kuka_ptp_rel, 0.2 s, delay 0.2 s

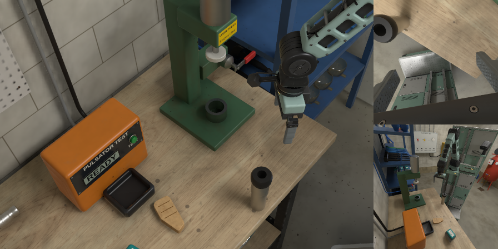R joints 27 24 16 120 -10 35 -6, 633 -219 260, 3 0 -100, 3 -100 0, 110. Torso joints 878. Camera 843 479 1188, 3 -60 -80, -100 3 -6

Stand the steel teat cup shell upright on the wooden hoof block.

PTP_REL {A1 -3.84, A2 2.69, A3 -0.11, A4 0.96, A5 -1.91, A6 -7.59, A7 0.86}
